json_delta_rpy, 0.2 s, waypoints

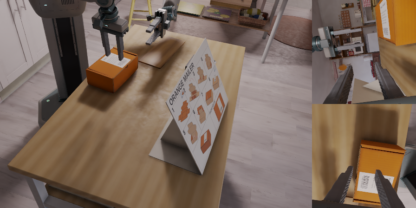R 612 189 166, -11 9 -99, -68 -73 1, 51. L 498 369 167, 77 -63 -4, -3 3 -100, 50. Base. Camera 1572 32 768, -70 26 -67, 30 95 6

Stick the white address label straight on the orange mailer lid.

{"right": {"position": {"x": 15.8, "y": -12.6, "z": 8.3}, "rotation": {"roll": 1.7, "pitch": 0.9, "yaw": 0.1}}, "left": {"position": {"x": -0.6, "y": 0.4, "z": 0.2}}, "base": {"forward": 0.1, "left": -0.2, "turn_left": 0.0}}
